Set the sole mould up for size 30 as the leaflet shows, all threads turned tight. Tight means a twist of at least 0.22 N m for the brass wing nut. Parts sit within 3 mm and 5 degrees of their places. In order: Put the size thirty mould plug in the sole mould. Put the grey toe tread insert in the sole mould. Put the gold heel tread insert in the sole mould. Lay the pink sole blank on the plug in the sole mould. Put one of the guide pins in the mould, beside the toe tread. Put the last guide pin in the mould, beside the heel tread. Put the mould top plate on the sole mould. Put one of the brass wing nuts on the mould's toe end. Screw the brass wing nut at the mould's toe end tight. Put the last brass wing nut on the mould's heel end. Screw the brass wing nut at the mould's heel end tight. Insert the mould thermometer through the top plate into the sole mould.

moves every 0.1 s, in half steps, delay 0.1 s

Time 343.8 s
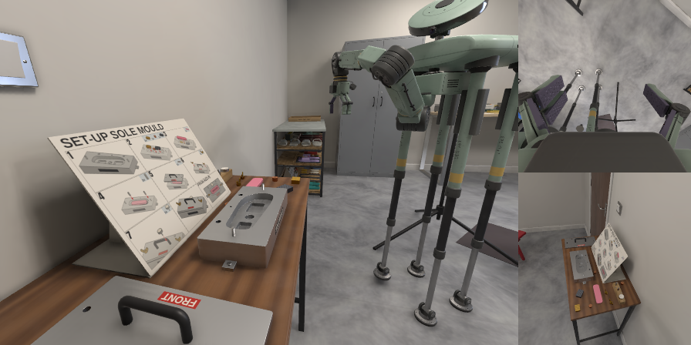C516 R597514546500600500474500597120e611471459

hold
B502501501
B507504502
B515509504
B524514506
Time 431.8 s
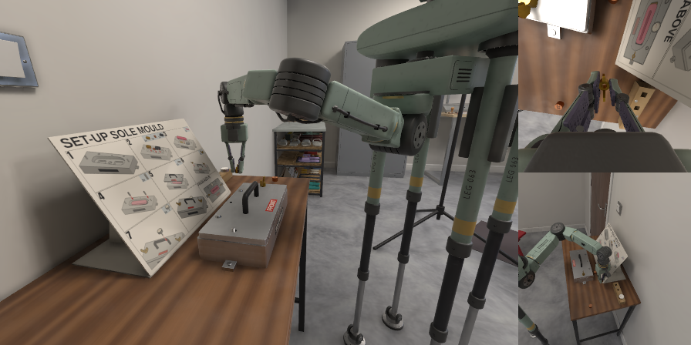C516 R479548439499600500400499502015e522491359

R502462367499502497500
R506466368
R507472364
R510478363
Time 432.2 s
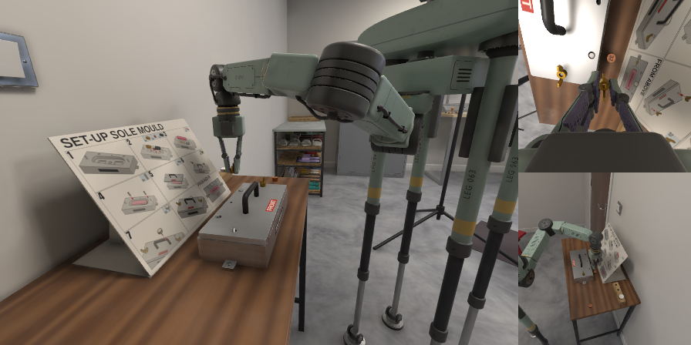C516 R479540412500600500400500503015e537490343

R512484362
R517492361498502499500
R519498366
R520504365
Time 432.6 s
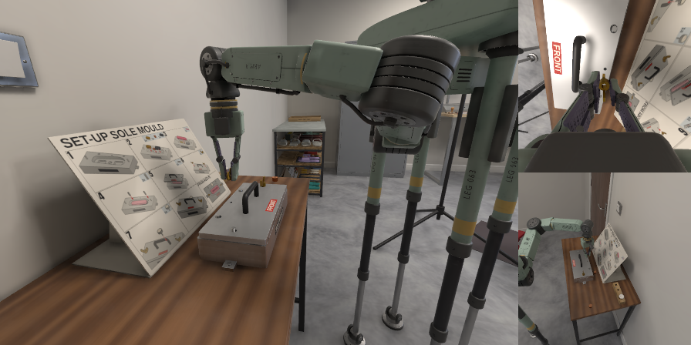C516 R482537384500600501400500503015e553493331

R520510369
R520532388e566504477
R515552418e550504484
R509554452e529510489
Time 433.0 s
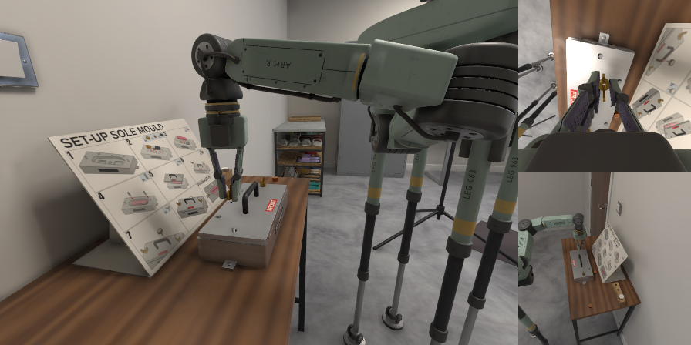C516 R486540358500600501400500504015e568496324

R503546480
R499526497
R499512502
hold
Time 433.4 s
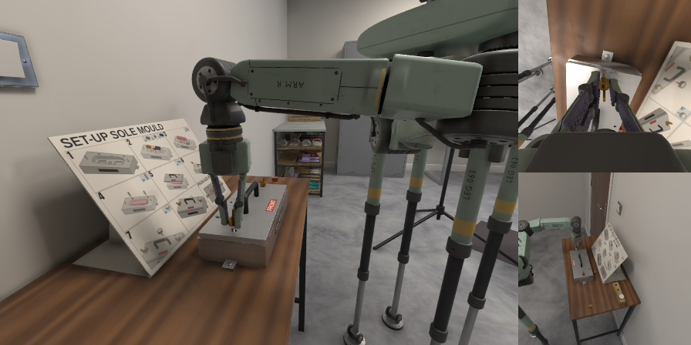C516 R487549352500600500400500504015e571498323

R500502500
hold
hold
hold
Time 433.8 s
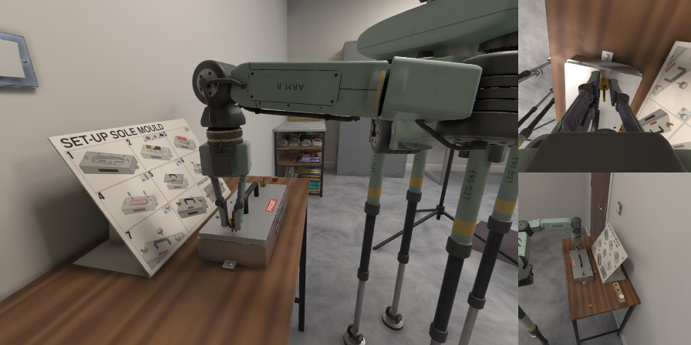C516 R487549352500600500400500504015e571499322

R500502500
R500506500
R500508500
R500508500
R500508500
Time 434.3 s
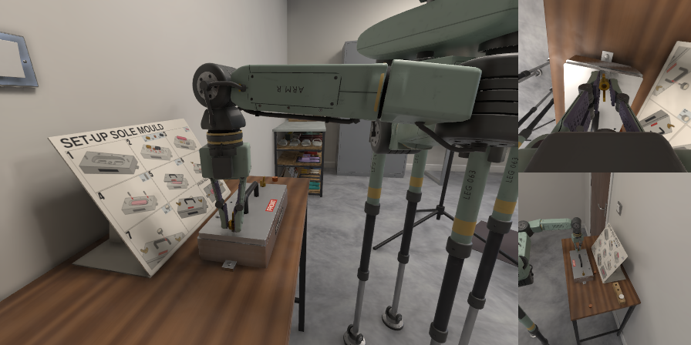C516 R487550352500600500400500504015e571499322

hold
hold
R500504500502550501500
R499504502502598501500
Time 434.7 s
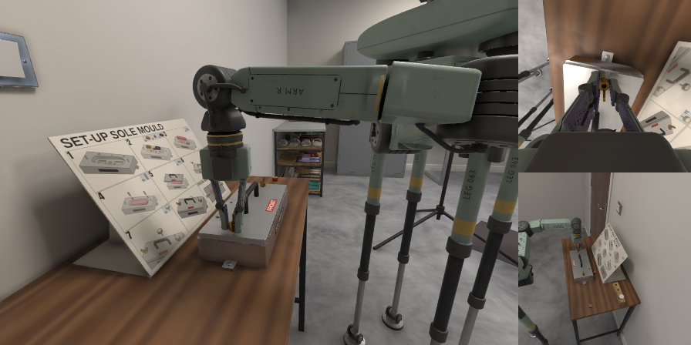C516 R487551352500600500400500505015e571500322

R499504502500624500500
R499504502500618500510
R500504500500576500509
R500502500500532500500
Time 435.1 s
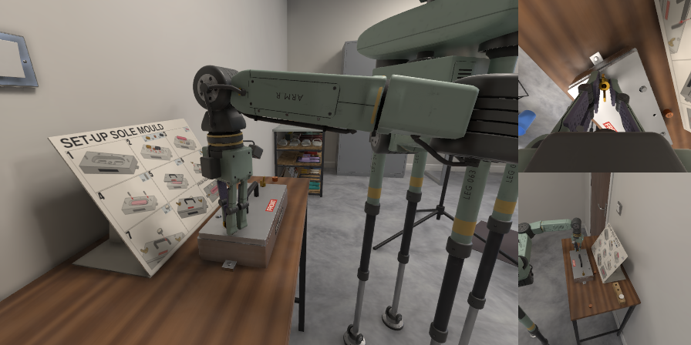C516 R487551352500600500434500575018e571504322

hold
R500494500
R500476500
R501456496500500500476e504466506
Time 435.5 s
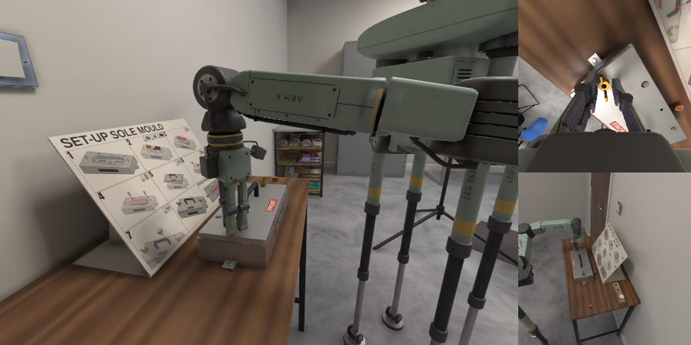C516 R487551352500600500439500579024e571505321

R512462485e518466502
R521486472
R523504472
R512512479
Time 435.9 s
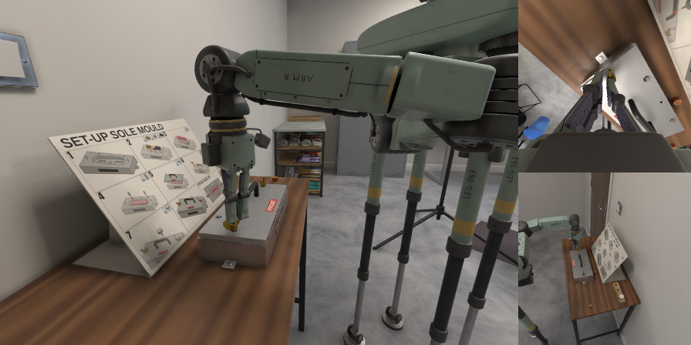C516 R489545348500600500439500579001e573500322

R487518476500496500500
R464520470500492500500
R449514488500488500500
R445506512500488500500
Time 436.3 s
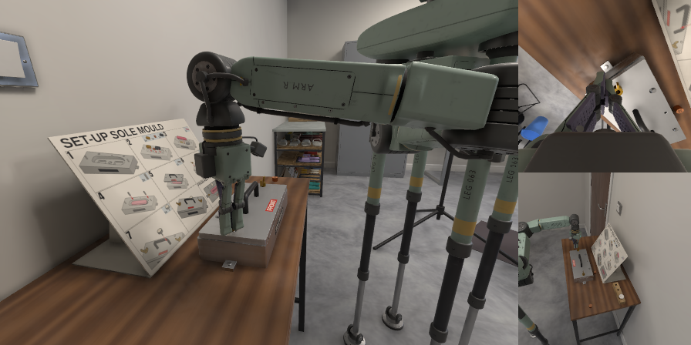C516 R486548343500600500436500577000e573501321

R457502535500488500500
R478500547499488502500
R506500553499488502500
R528500553499490502500
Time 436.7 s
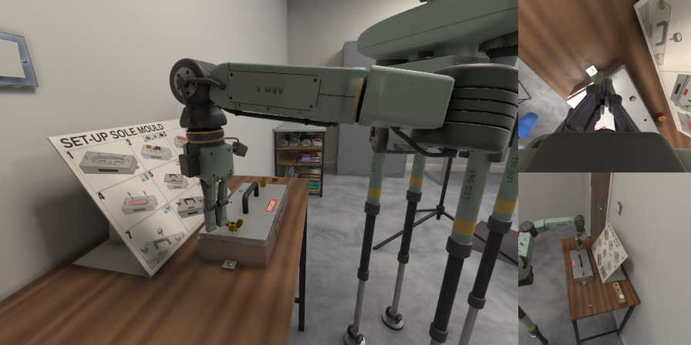C516 R479549350500600500429500571000e565501324

R542500549500490500500
R546500542501488498500
R548500520503488499500
R549500494502488501500
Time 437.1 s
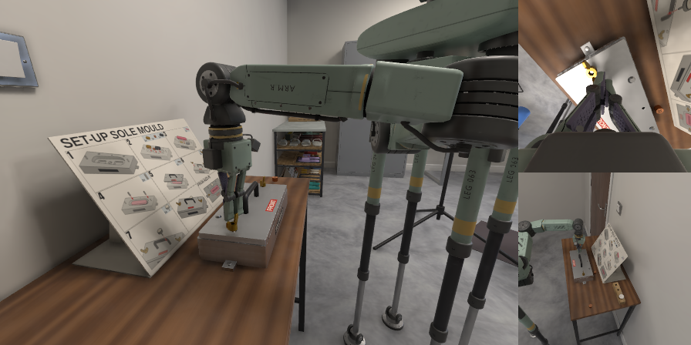C516 R487549359500600500424500565000e568500323

R540500468500488500500
R532500452501488498500
R507500447501488498500
R484500450501488498500
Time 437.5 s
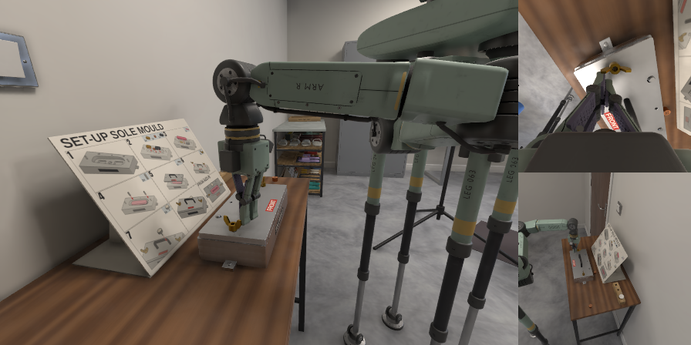C516 R494549353500600500419499559000e577500321

R471502451500488500500
R467502452500488500500
R454502468498488499500
R446500495498490499500
